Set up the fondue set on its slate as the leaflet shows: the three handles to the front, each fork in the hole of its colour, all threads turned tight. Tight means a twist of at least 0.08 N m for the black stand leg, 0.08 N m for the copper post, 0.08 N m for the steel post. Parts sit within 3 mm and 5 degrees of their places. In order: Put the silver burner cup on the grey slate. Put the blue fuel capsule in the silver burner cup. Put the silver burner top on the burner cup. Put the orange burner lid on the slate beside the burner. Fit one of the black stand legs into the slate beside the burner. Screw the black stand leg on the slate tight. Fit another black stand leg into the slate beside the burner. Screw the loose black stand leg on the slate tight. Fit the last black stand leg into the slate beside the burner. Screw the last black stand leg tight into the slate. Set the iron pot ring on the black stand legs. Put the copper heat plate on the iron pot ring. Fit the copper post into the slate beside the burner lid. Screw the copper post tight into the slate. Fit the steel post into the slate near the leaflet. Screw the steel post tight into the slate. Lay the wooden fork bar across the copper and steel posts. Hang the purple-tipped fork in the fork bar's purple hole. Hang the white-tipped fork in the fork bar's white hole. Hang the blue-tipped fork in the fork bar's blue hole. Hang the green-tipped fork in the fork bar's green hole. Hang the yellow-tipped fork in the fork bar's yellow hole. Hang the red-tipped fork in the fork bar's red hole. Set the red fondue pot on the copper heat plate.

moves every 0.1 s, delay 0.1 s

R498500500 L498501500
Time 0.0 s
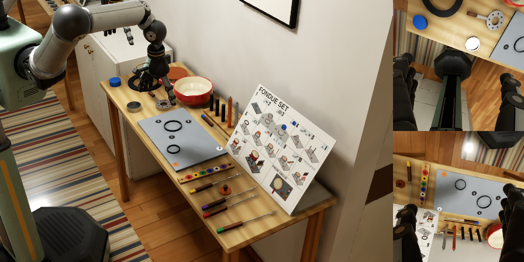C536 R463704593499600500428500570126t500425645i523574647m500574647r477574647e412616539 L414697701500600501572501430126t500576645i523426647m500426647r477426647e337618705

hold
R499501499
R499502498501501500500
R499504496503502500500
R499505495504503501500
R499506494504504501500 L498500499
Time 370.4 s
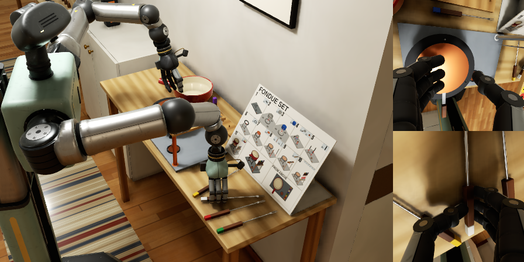C536 R514777541501598480510480403006t500505637i523528648m500528648r477529647e483666505 L476729647529594480546469417042t500531645i523471647m500471647r477470647e384664685

Rt500498501
Rt500502500
Rt500506499m500494499r500497499
Rt500508497i500510500m500510500r500509500
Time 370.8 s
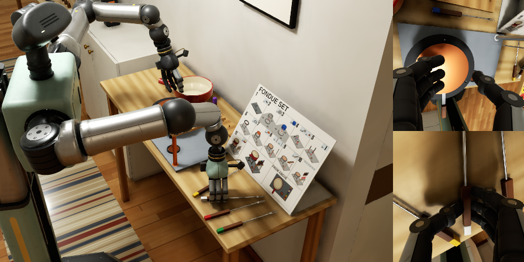C536 R514777541501598480510480403008t500499639i523526648m500525647r477525646e483665504 L477729647529594480546469417042t500531645i523471647m500471647r477470647e384664685

Rt500511495i500512501m500512501r500512501
Rt500513493i500513501m500512501r500512501
Rt500511494i500512501m500512501r500512501
Rt500502497i500508499m500509499r500509499 L498501501
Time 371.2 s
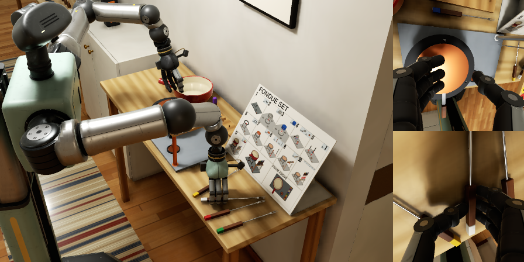C536 R514778541501598480510480402010t500507636i523536649m500535648r477535647e483665504 L477729647529594480546469417042t500531645i523471647m500471647r477470647e384664685

Rt500496501i500503499m500505499r500505499
Rt500494502r500501499
Rt500494503i500500499m500500499
Rt500497500
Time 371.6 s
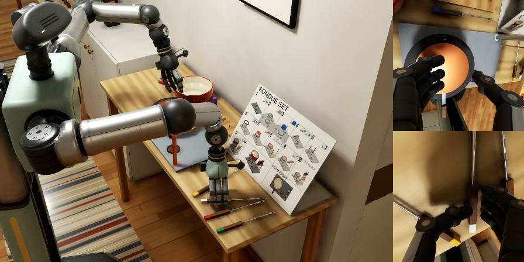C536 R514777541501598480510480402015t500510633i523542648m500543648r477543646e483665504 L476729647529594480546469417042t500531645i523471647m500471647r477470647e384664685

Rt500500498
Rt500500499
Rt500499501
hold
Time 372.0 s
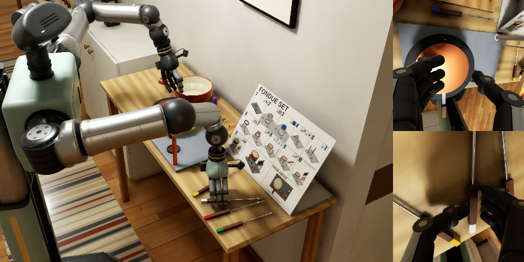C536 R514777541501598480510480402018t500507634i523542647m500543647r477542646e483665504 L476729647529594480546469417042t500531645i523471647m500471647r477470647e384664685

R500498501t500499501
R500490501
R499483501
R498481500
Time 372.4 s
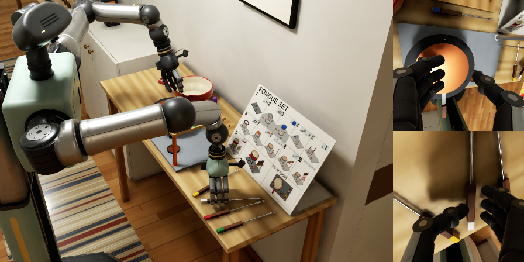C536 R515774541501598480510480402019t500506636i523542647m500543647r477542646e483664504 L476730647528594480546469417042t500531645i523471647m500471647r477470647e384664685

R498482499
R498482497
R497484496
R497491498
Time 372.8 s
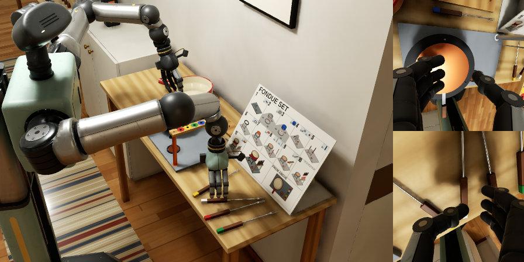C536 R514766540501598480510480402019t500506636i523542647m500543647r477542646e483658502 L476729647529594480546469417042t500531645i523471647m500471647r477470647e384664685

R498498500
hold
hold
Rt500498501i500501500m500501500r500501500
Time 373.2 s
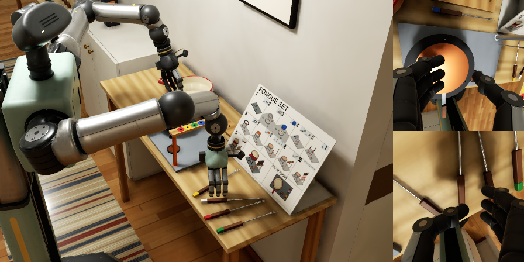C536 R513765540501598480510480402019t500506636i523542647m500543647r477542646e483657500 L476729647529594480546469417042t500531645i523471647m500471647r477470647e384664685

Rt500487508i500513500m500506501r500512501
Rt500459516i500530498m500516502r500528499
Rt500437513i500551487m500526500r500541494
Rt500435505i500542487m500525499r500547484
Rt500455498i500531484r500529487
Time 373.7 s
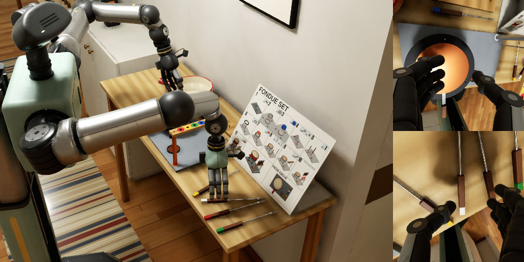C536 R513765540501598480510480402062t500477650i523570646m500557649r477567647e483657500 L476729647529594480546469417042t500531645i523471647m500471647r477470647e384664685

Rt500470494i500514490r500516490
Rt500483495i500508493m500502499r500509493
Rt500489496
R499500501500502499500t500496498m500498500
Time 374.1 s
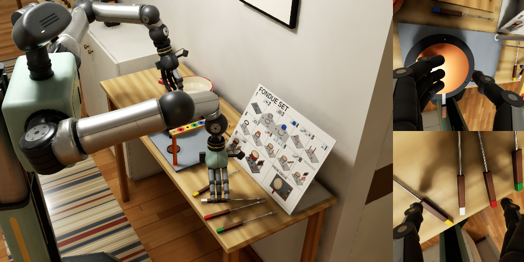C536 R513765540501598480510480402125t500430648i523601631m500573647r477598633e483657500 L476729647529594480546469417042t500531645i523471647m500471647r477470647e384664685

R499500500500507497500t500503498m500495500
R499500499501512496500t500507499m500491500
R498500499502518494500t500510499m500490500
R498500500503522493500t500510499m500489499
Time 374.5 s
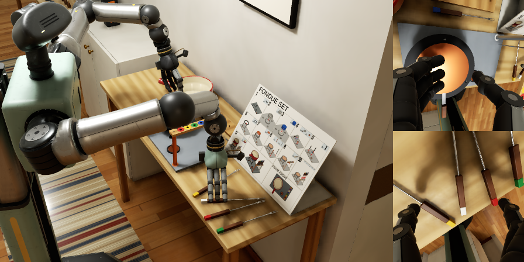C536 R513765539503598481500481402120t500430646i523603629m500568647r477603629e483657499 L476729647529594480546469417042t500531645i523471647m500471647r477470647e384664685

R498500500504525492500t500508500m500490500
R498500500504527491500t500507500m500489500
R498500499504527491500t500506500m500489500
R498500500505527492500t500506500m500489500
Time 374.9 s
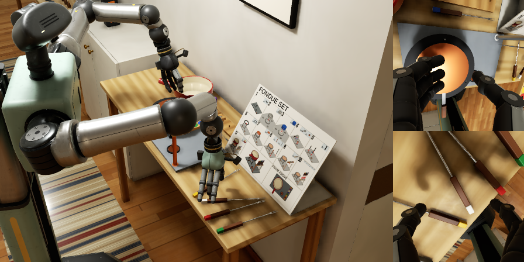C536 R513765539508598484462488408097t500440645i523603629m500555647r477603629e484659493 L476729647529594480546469417042t500531645i523471647m500471647r477470647e384664685

R498500500506528492500t500507500m500489500
R498500499506528492500t500508500m500489500
R498500499507528492500t500508500m500488500
R498500500507527493500t500509500m500488500e501504479
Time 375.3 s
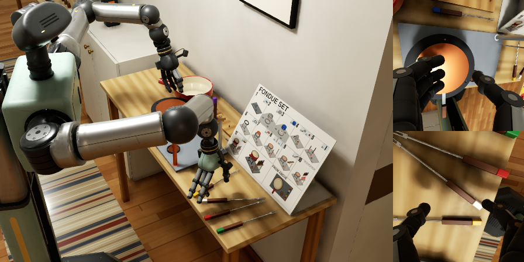C536 R513764538514598488427502431078t500447646i523603629m500542647r477603629e485661488 L476729647529594480546469417042t500531645i523471647m500471647r477470647e384664685

R498500500507527493500t500509499m500488500
R498500500508528493500t500509500m500488500
R498501500509528494500t500509500m500488500
R498501500509528494500t500509500m500489500
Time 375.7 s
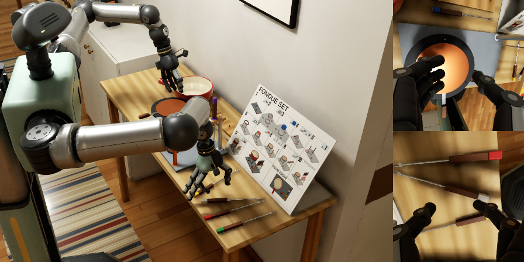C536 R512764538521597492407517467055t500456645i523603629m500529647r477603629e486663483 L476729647529594480546469417042t500531645i523471647m500471647r477470647e384664685

R499500499509527494500t500510500m500494500e499500482
R498500500509527494500t500511500m500496500e498493484
R498499500510527495500t500512500
R498500500511527495500t500513500
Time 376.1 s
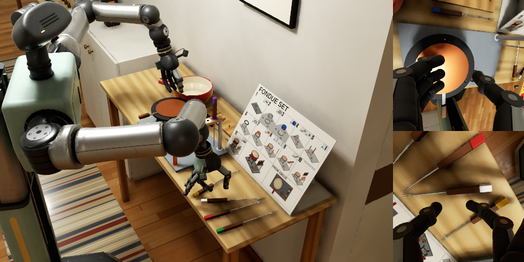C536 R512764537527596495404527511035t500466645i523603629m500519647r477603629e486663479 L476729647528594480546469417042t500531645i523471647m500471647r477470647e384664685

R498501499511527495500t500504499i500499501m500495498e499506480
R499500499511526495500t500502500i500500501m500500499
R498500500512526496500t500503500m500501500
R497501500512527496500t500503499m500499500
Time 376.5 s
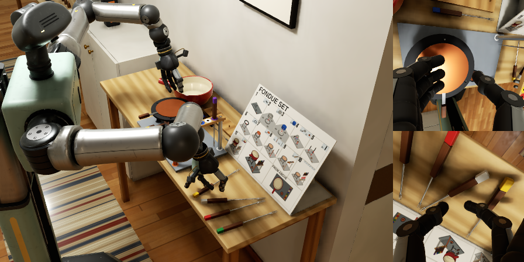C536 R512764537533595499419528552023t500475645i523603629m500516646r477603629e486665475 L476729647529594480546469417042t500531645i523471647m500471647r477470647e384664685

R498500500512526496500t500509497i500497502m500488496r500498502
R498500500513526496500t500502500i500501499m500501501r500500499
R498501499514526497500t500502500m500499500r500500499e497507478
R498500499514525497500t500500501i500503498m500507502
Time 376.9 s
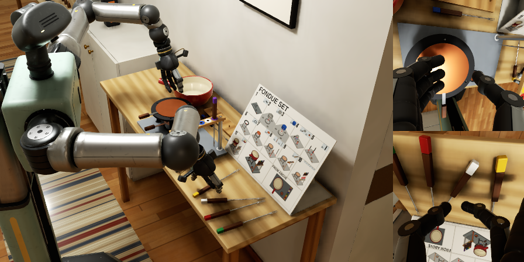C536 R512764537538593502444521580014t500480644i523599632m500512645r477602630e485669471 L476729647529594480546469417042t500531645i523471647m500471647r477470647e384664685

R498500500513524497500i500504496r500504496
R498501500512521498500i500502498r500504496
R497502497509516499500r500504496
R497503496506511499500r500504496
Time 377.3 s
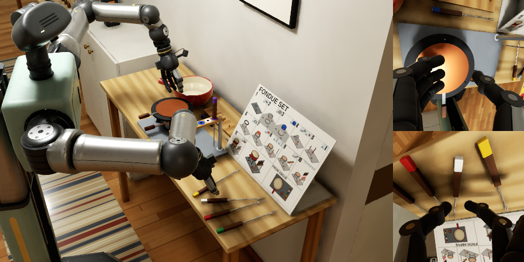C536 R511764536543590506481502598019t500480645i523602630m500517646r477599632e485672468 L476729647529594480546469417042t500531645i523471647m500471647r477470647e384664685

R496507498503505499500r500504496
R497509499r500504496
R498506500500500500500
hold
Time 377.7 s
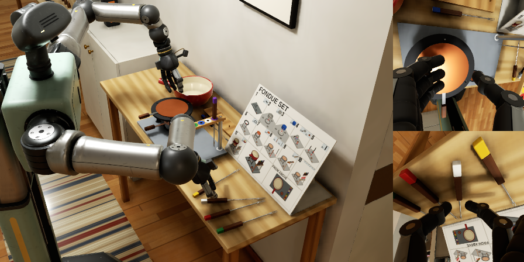C536 R511766534545589507491496600020t500480645i523603629m500518646r477599632e485674466 L476729647529594480546469417042t500531645i523471647m500471647r477470647e384664685

R499501501
Rr500504496
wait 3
R498500502r500504496
hold
hold
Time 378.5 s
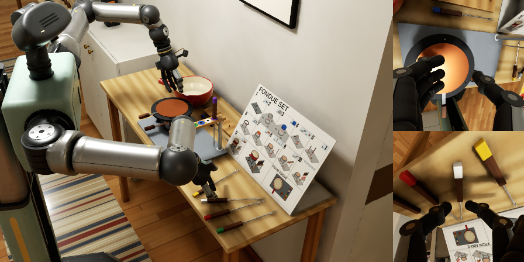C536 R511767534545589507491496600020t500480645i523603629m500518646r477598633e485675465 L476729647529594480546469417042t500531645i523471647m500471647r477470647e384664685

hold
R500511503r500504496
R500522505
R499525503e498515491
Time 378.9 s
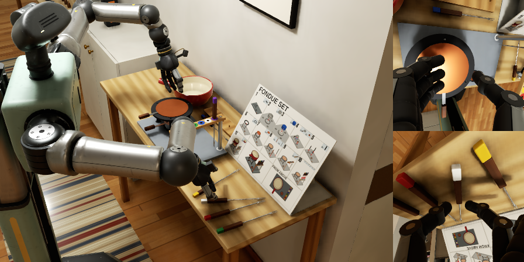C536 R511770535545589507491496600020t500480645i523603629m500518646r477598633e485676466 L476729647529594480546469417042t500531645i523471647m500471647r477470647e384664685

R499520502e498511489
R498511501r500504496e498506487
Re498502486
R498503501
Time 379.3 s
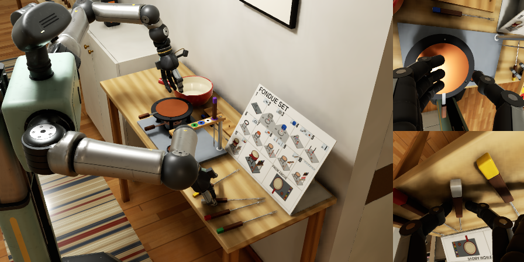C536 R511776535545589507491496600019t500481644i523603629m500518646r477598633e485680467 L476729647529594480546469417042t500531645i523471647m500471647r477470647e384664685

Rt500499501
Rt500500501m500499500r500505495
Rt500504500m500496500
hold
Rt500504500m500496500
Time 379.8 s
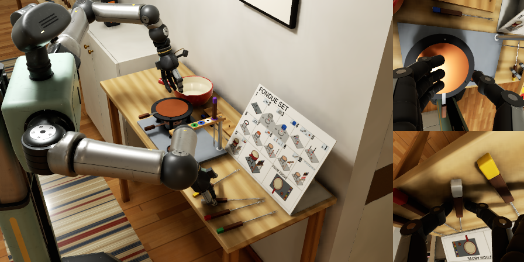C536 R511776535545589507491497600016t500482645i523603629m500516646r477598633e485680467 L476729647529594480546469417042t500531645i523471647m500471647r477470647e384664685

R499503502501500501500t500504500m500496500
Rt500504500m500496500
Rt500504500m500496500
Rt500501500m500498499
Rt500504498i500497502m500494497r500503497
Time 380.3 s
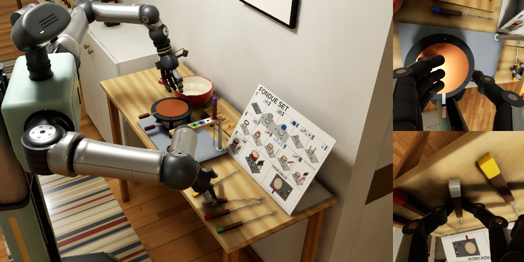C536 R511776535545589507491496600011t500484645i523603629m500512647r477598633e485680467 L476729647529594480546469417042t500531645i523471647m500471647r477470647e384664685

Rt500507497i500494505m500489495r500499500
R498502502t500508497i500494505m500488495r500496503
R498498502i500494505r500495503
R498492502i500494505m500490496r500497502
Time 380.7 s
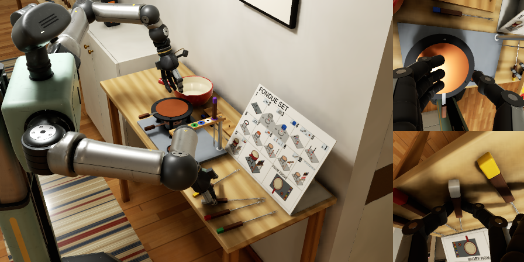C536 R511776535545589507491496600009t500484644i523598633m500511646r477594636e485680467 L476730647528594480546469417042t500531645i523471647m500471647r477470647e384664685

R498483502i500493505m500492497r500499501
R498475504499498499500t500504499i500493504m500496499
R498463508496491497500t500503499i500495503m500497499r500504497e498474490
R498452512493482495500i500496502m500496498r500504497e496457494 Le510492498
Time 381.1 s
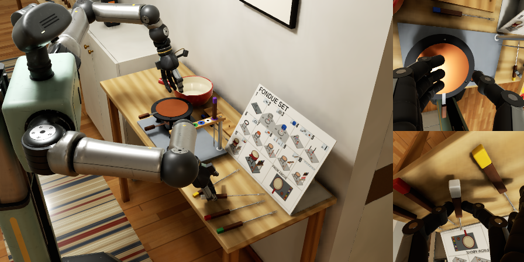C536 R511770536545589508490496599009t500485644i523590639m500511646r477589640e485677467 L476729647529594480546469417042t500531645i523471647m500471647r477470647e384664685

R497446515487470492500r500504497e493447494
R496447514481460489500i500499501e490454491
R497446514479456486500m500494498e488459487
R497451512477456485500t500504498i500498501m500492497r500503498
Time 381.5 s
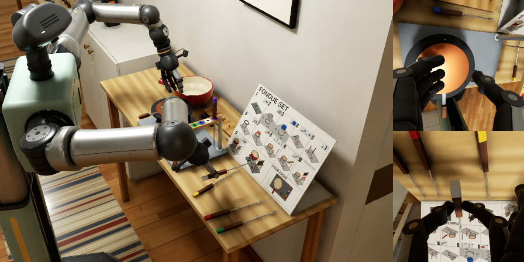C536 R510747541551585513451517586009t500485644i523587640m500512646r477590639e483656470 L476729648529594480546469417042t500531645i523471647m500471647r477470647e384664685

R497453512476458484500t500505498i500496502m500491497r500501499
R498452513475458482500t500506498i500495502m500490496r500499500
R498452514473459481500t500507498i500494503m500489496
R497453515472460481500r500496503e483472485
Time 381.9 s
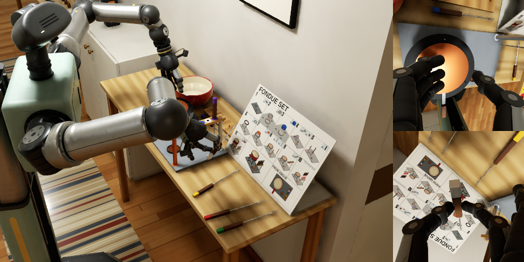C536 R510728545559578520422550537009t500485644i523585642m500511646r477591639e478641469 L476729647528594480546469417042t500531645i523471647m500471647r477470647e384664685

R496453518471461480500t500508497i500496502m500489495r500493504e482472487
R496455520470462479500r500494503e483476490
R496458526469463477500i500498501r500499501e485478497
R496462531469465476500r500498501e486480503
